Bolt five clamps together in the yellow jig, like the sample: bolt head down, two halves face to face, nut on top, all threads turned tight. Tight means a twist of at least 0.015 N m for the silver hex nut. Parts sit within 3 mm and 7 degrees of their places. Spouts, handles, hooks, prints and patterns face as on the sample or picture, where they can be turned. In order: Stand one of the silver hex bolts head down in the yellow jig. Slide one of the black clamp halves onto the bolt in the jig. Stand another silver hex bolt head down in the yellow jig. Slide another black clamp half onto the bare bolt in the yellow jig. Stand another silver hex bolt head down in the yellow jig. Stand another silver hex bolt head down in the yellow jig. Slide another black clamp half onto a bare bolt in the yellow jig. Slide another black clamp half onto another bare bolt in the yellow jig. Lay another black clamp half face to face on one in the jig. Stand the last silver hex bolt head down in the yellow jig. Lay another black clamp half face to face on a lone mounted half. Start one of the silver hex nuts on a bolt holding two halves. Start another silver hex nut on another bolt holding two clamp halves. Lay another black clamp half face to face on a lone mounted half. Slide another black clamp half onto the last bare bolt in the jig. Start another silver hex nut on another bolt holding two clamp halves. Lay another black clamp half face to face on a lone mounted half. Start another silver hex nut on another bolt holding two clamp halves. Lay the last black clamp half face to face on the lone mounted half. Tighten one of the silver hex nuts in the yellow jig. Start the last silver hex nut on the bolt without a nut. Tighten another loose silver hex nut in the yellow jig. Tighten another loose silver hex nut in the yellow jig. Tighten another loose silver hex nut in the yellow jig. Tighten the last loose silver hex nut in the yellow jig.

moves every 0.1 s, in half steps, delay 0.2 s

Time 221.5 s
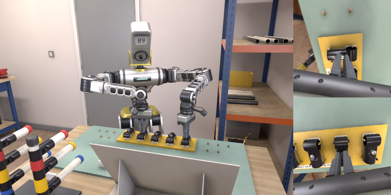C517 R490631518500600500404500528008e420565531 L546631500500600499432500427008e583563561

R500506500500620500500e502492501 L502504501500620500500e504504502
R498506499500620500500 L500506500500620500500
R498506499500622500500 L500504500501620498500
R500506500501622498500 L500504500501620498500
R500506500501620498500e502490501 L500506500500622500500e502506501
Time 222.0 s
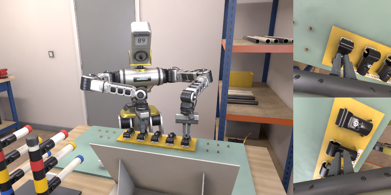C517 R490631518500600499483500599008e420564531 L547631500500600499405500530008e583565562

R500506500502620501500 L500506500500622500500
R500506500502622501500 L500504500501620498500
R500506500500622500500 L500506500503620499500e498506499
R499506502500620500500 L500506500502622501500
R500506500502620501500 L500506500500622500500
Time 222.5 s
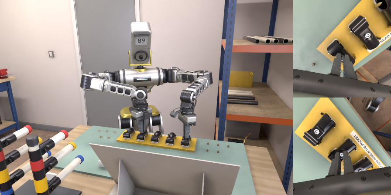C517 R490631518500600500581500558008e420561531 L547631500500600499485501599008e584568561

R500506500502620501500 L500506500500620500500e502504501
R500506500500622500500 L500506500500620500500
R500506500500622500500e505484503 L500506500500620500500
R500506500500620500500 L502504501501620498500e500504500
R500506500502620501500 L502506501501622498500
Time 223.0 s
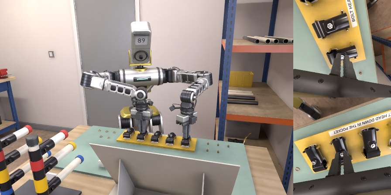C517 R490631518500600500588500452008e421559532 L547631500500600500583500556008e584569561

R500506500502612501500 L500506500500614500500
R500506500500572500500 L500504500502570501500
L500504500502526501500e498498499
hold
L500504500500500500500
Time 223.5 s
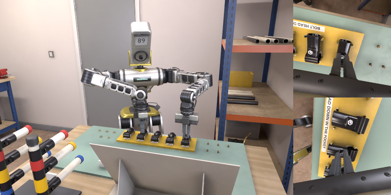C517 R490631518500600500510500401008e422556532 L547631500500600500593500464008e584570561

R500504500
R500500500 L500500500
R500496500500494500500 L500496500500492500500
R500496500500452500500 L500496500500450500500
R500498500500406500500 L500496500500406500500e498492499
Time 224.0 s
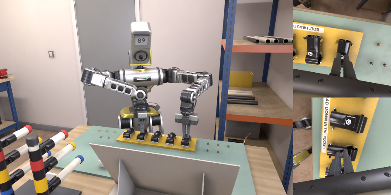C517 R490631518500600500509500400008e422555532 L547631500500600500592500461008e584569561

R500500500500384500500 L500500500500384500500
R498500499500380500500 L500500500500380500500
R500500500500380500500 L500500500500380500500e501494503
R500502500500380500500 L500500500500380500500
R500500500500380500500 L500500500500380500500
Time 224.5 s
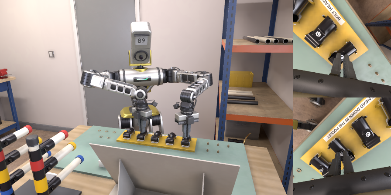C517 R490630518500600500578500437008e421558532 L547630500500600500591500540008e584569562

R500500500500382500500e500504500 L500502500500380500500e499496497
R500500500500382500500 L500500500500382500500
R500500500500380500500 L500500500500382500500e496490498
R500500500500380500500 L500500500500380500500
R500500500500380500500 L501500498500380500500
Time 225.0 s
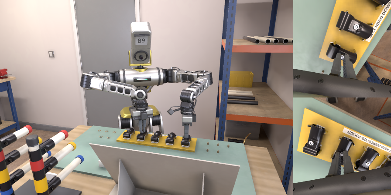C517 R490630518500600500591500542008e420561531 L547630500500600500504500600008e584567561

R500502500500380500500 L500500500500380500500e499492502
R500500500500380500500 L500500500500380500500
R500500500500380500500 L500498500499380502500
R500500500501380498500 L500500500499380502500e501490503
R500500500500382500500e500502500 L500502500500380500500
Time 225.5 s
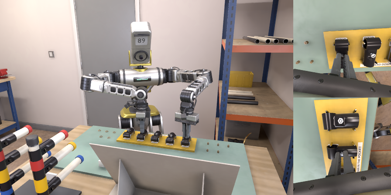C517 R490630518500600500501500600008e420564531 L547630500500600500412500547008e583565561

R500500500500382500500 L498500499500382500500
R500500500500380500500 L500500500500382500500
R500502500500380500500 L502500501500380500500e499490502
R500500500500380500500 L502500501500380500500
R500500500500380500500 L500500500499380502500
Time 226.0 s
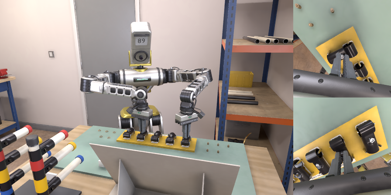C517 R490630518500600500410500544008e419566531 L547630500500600500419500441008e583564561

R500500500500380500500e500502500 L500500500499380502500e498492499
R500500500500380500500 L500500500500380500500
R500500500500380500500 L500500500500380500500e494486499
R500500500500390500500 L500500500500388500500
R500500500500430500500 L498498499500430500500
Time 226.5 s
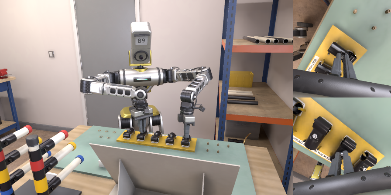C517 R490630518500600500421500438008e419567531 L547630500500600500519500402008e582561561

L500500500
hold
L500500500500500500500
R500500500500500500500
hold
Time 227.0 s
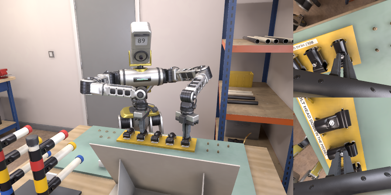C517 R490630518500600500464500407008e419568531 L547630500500600500566500425008e581560561

L500502500
R500504500 L500506500
R500508500500508500500 L500508500500508500500
R500508500500550500500 L500506500500548500500
R500506500500594500500e503494499 L502504501500592500500e503508499
R500506500502616501500 L502504501500612500500
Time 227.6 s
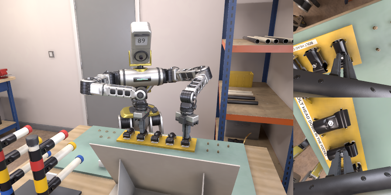C517 R490631518500600500457500410008e419568531 L547631500500600500561500421008e581560561

R500506500502620501500 L500506500500616500500
R500506500500620500500 L500506500500616500500e503510499
R500506500500622500500 L500504500502618501500
R498506499500622500500 L502504501503618499500
R500506500500620500500e502492501 L502506501500616500500e503508499
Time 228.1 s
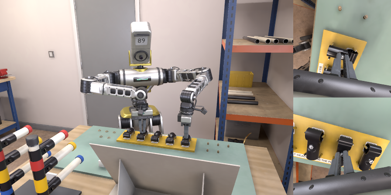C517 R490631518500600500400500494008e419567531 L547631500500600499463499407008e583562561

R500506500500620500500 L500506500500616500500
R500506500501622498500 L500504500500618500500
R500506500501622498500 L500504500500618500500e504506502
R500506500502620501500 L502506501500616500500
R500506500502620501500 L500504500501616498500
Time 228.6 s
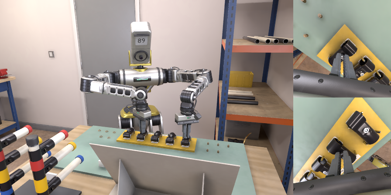C517 R490631518500600500451501587008e420565531 L547631500500600500401500489008e583565561

R500506500500622500500e502490501 L500504500501616498500e500506500
R500506500500622500500 L500506500500618500500
R500506500500620500500 L500504500502618501500
R500506500500620500500 L500504500503616499500e498506499
R500506500500620500500 L500506500501616498500
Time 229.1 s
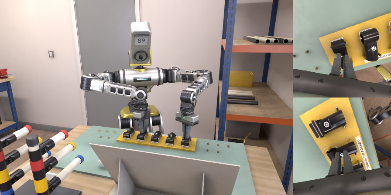C517 R490631518500600500557500582008e420563531 L547631500500600499444500583008e584566562

R500506500500620500500 L500504500500618500500e500500500
R500506500500622500500 L502504501500618500500
R500506500500622500500e504486502 L502506501500616500500
R500506500500620500500 L500506500500616500500
R500506500500620500500 L500506500500616500500
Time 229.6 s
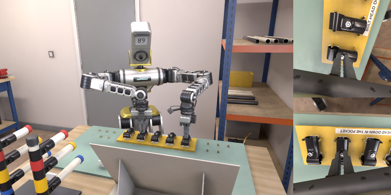C517 R490631518500600500599500484008e420562531 L547631500500600500547500588008e584567561

R500506500501620498500 L502506501501616498500e500502500
R502506501501620498500 L503506499501616498500
R502506501502614501500 L503506499500608500500
R502506501502572501500 L503506499500568500500
hold
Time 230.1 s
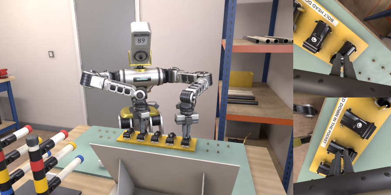C517 R489631518500600499530499405008e421559532 L546631500500600500600500501008e584569561

R502506501
L502506501500500500500
hold
hold
R502500501 L502500501
R502496501500494500506 L502496501502492501506
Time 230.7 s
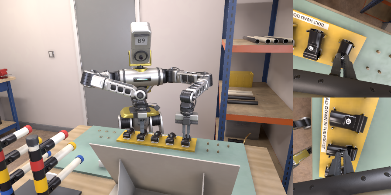C517 R490631518500600500509500400008e421558532 L546631500500600499598500480008e584570562

R503496499500456500500 L501496498502452501500e499490502
R501498498500414500500 L501496498500408500500
R499500497500396500500 L499498497500388500500
R499500497500394500500 L500500500500384500500e498492499
R501500498500392500500 L500500500500384500500
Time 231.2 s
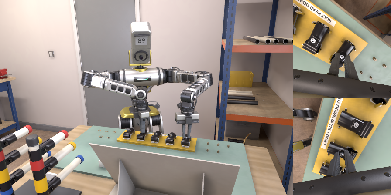C517 R490630518500600500541500409014e421559532 L547630500500600500599500515014e584569562

R501500498500392500500e498506499 L500500500500384500500
R499500497500392500500 L501502498500384500500
R501500498500398500500 L501500498500384500500e496492498
R500504500500436500500 L498500499500384500500
R500506500 L498500499500384500500
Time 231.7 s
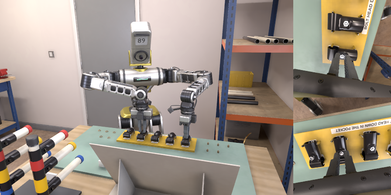C517 R490630517500600500599500486014e421561531 L547630500500600500532500595014e584568561

R500506500500496500500 L500500500500384500500e496492498
R500504500 L501500498500384500500
R500502500 L501500498500384500500
L500502500502384501500e496496498
L500500500499384502500
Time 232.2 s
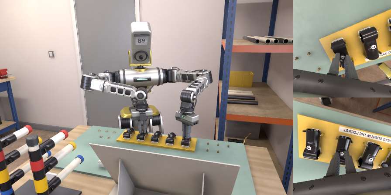C517 R490631517500600500599500515014e420562531 L547630499500600500431500573014e583566561

L501500498500392500500
L501502498500434500500
L498506499500476500500
L500506500
hold
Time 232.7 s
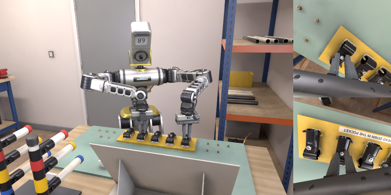C517 R490631517500600500599500514014e421562531 L547631499500600500401500488014e582565561

L500502500
hold
hold
hold
R500500500500500500486 L500500500500500500486
hold
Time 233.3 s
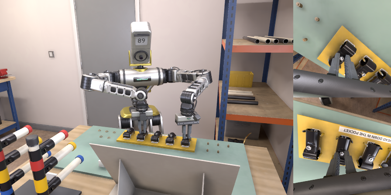C517 R490631517500600500599500514014e421562531 L547631499500600500401500486014e582566561

hold
hold
R500500500500526500500 L500500500500526500500e498496499
R498500499500570500500 L499500502500570500500
R497500501500596500500 L497500501500596500500
